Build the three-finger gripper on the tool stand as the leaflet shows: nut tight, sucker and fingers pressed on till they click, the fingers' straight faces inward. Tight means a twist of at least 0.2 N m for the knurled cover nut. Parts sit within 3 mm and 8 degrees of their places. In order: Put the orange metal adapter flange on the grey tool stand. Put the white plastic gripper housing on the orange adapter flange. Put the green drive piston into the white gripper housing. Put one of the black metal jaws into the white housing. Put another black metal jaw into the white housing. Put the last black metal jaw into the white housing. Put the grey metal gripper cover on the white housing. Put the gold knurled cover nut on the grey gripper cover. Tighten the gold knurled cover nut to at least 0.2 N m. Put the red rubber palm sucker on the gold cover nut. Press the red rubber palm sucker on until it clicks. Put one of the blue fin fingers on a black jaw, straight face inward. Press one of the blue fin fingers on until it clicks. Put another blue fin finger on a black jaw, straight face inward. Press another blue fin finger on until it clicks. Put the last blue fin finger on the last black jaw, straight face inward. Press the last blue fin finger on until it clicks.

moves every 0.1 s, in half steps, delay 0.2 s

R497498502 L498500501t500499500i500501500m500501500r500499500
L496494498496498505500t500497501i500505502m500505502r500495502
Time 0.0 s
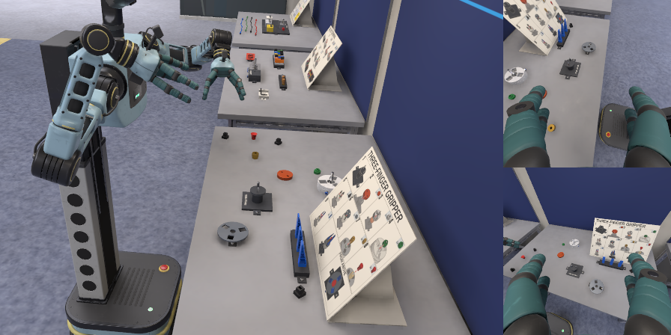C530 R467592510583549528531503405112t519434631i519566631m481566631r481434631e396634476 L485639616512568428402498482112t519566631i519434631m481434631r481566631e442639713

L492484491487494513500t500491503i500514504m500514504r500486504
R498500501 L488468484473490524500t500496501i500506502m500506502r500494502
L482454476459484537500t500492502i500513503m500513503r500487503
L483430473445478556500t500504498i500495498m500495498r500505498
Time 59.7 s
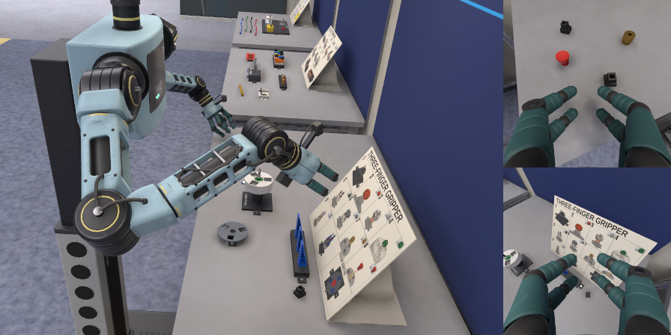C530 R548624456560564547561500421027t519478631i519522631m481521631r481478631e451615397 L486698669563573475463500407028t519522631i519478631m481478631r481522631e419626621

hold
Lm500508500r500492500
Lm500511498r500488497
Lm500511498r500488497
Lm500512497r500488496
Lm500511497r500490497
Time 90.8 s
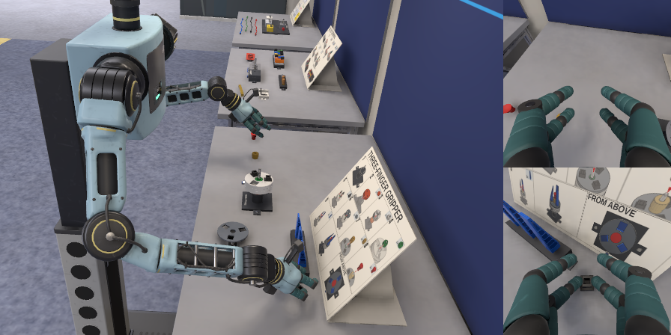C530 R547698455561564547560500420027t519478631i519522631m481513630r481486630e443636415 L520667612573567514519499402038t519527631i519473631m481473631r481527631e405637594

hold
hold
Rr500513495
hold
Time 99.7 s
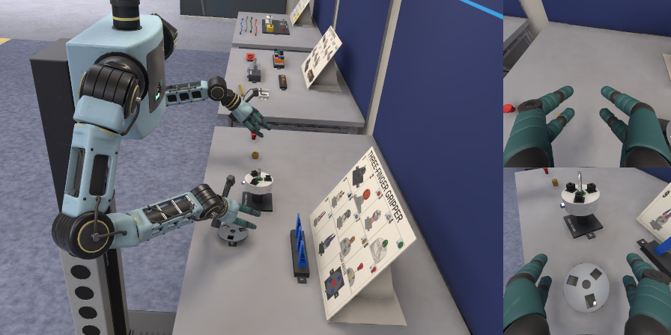C530 R501688510533564570591500458110t519437631i519563631m481563631r481437631e430638418 L520667613573567514519499402038t519527631i519473631m481473631r481527631e405637594

hold
hold
R499500503
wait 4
R499504498
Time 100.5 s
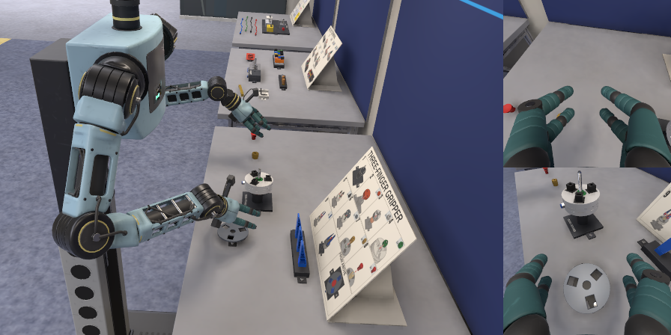C530 R501688510533564570591500458110t519437631i519563631m481563631r481437631e430638419 L520667613573567514519499402038t519527631i519473631m481473631r481527631e405637594

R499510498
R499520498
R498530501
R498538501
R498538501
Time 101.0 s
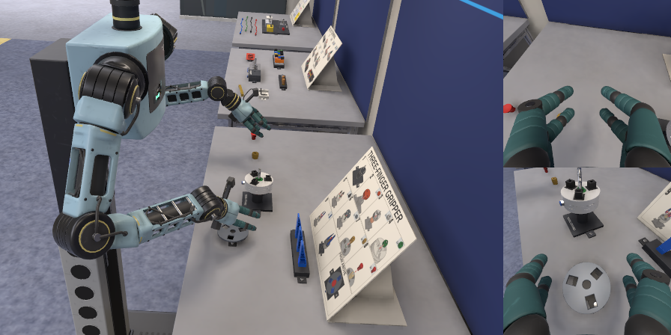C530 R501691510533564570591500458110t519437631i519563631m481563631r481437631e431638419 L520666612573567514519499402038t519527631i519473631m481473631r481527631e405637594

R497534499498498501500
R497528499
R499520498
R500512500
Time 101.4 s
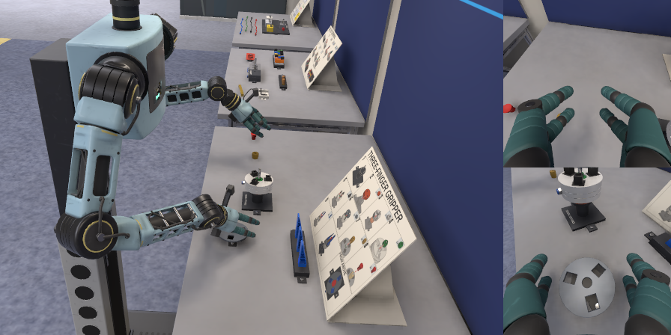C530 R501697510532564570591500458110t519437631i519563631m481563631r481437631e432639420 L520667613573567514519499402038t519527631i519473631m481473631r481527631e405637594

hold
hold
hold
R497500499m500498500r500502500
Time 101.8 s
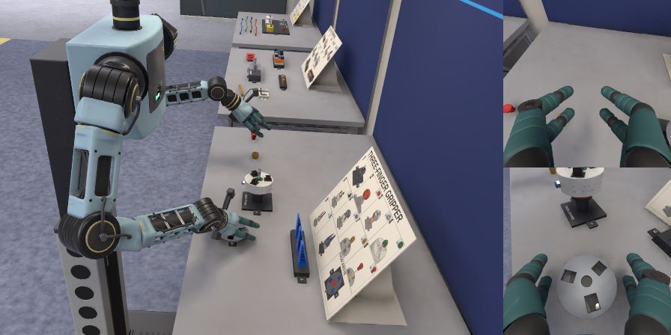C530 R501699510532565569591500458110t519437631i519563631m481563631r481437631e433640421 L520667613573567514519499402038t519527631i519473631m481473631r481527631e405637594

Rm500490502r500510502
Rm500485504r500515504
Rm500485503r500515503
Rm500487502r500513502
R500500500m500488501r500513501
Rm500485502r500515502
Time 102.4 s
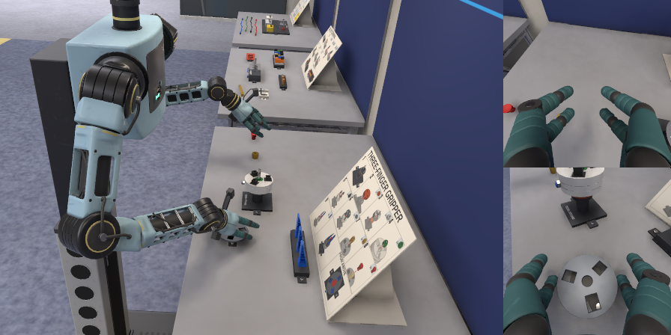C530 R501699510532565569591500458110t519437631i519563631m481552634r481448634e432640421 L520667613573567514519499402038t519527631i519473631m481473631r481527631e405637594

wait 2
Rr500515501e507498493
Re517492485
Re527490479
R499492498
R500482500
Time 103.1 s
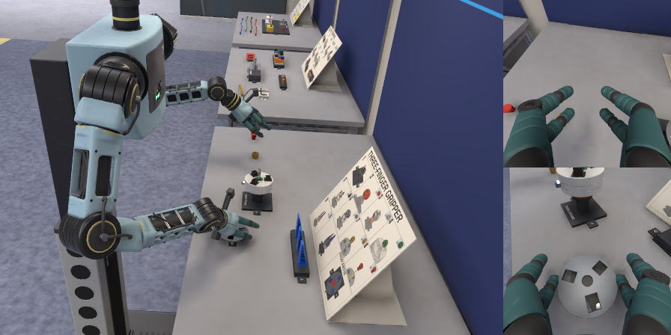C530 R501699510532565569591500458110t519437631i519563631m481552634r481449634e433639420 L520667612573567514519499402038t519527631i519473631m481473631r481527631e405637594

R503462508502502499500
R508442521502506499500
R516422544502510499500e487520536
R525410567502516499500e488534564
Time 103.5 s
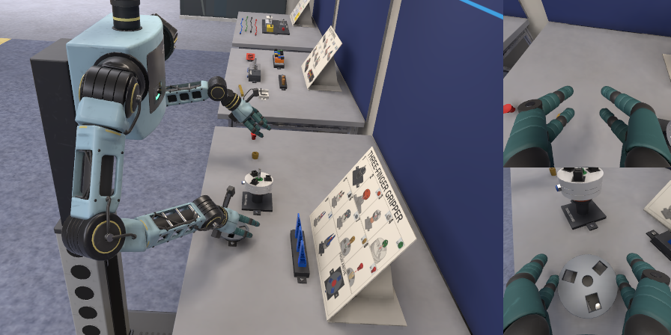C530 R501697511532565569591500458110t519437631i519563631m481552634r481449634e435638418 L520667612573567514519499402038t519527631i519473631m481473631r481527631e405637594

R534404585503520498500
R539400593505524497500
R543400598504524495500
R544402600504526495500
